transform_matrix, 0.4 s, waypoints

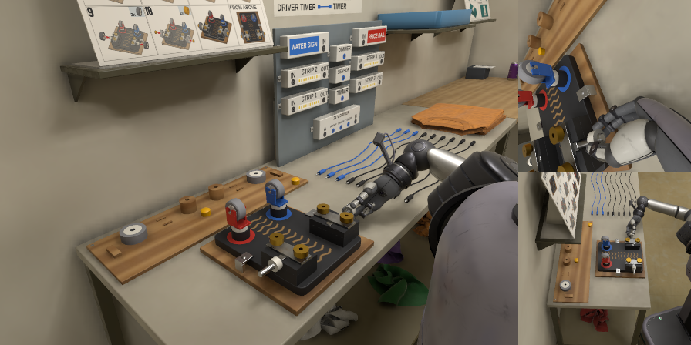R 260 -389 52, 36 93 -2, 46 -20 -87, 14, tips 12 26 105, 20 51 105, 5 54 105, -9 36 47. Base. Camera 154 268 426, 40 -82 -40, -91 -42 -5
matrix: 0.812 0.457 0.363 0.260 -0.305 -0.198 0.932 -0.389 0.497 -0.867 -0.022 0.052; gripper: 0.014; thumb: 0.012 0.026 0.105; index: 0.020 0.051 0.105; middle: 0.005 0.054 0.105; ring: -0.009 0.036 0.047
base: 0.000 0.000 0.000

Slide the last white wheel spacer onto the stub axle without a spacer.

matrix: 0.812 0.457 0.363 0.269 -0.305 -0.197 0.932 -0.365 0.497 -0.867 -0.021 0.052; gripper: 0.000; thumb: 0.014 0.038 0.101; index: 0.019 0.046 0.103; middle: 0.005 0.047 0.102
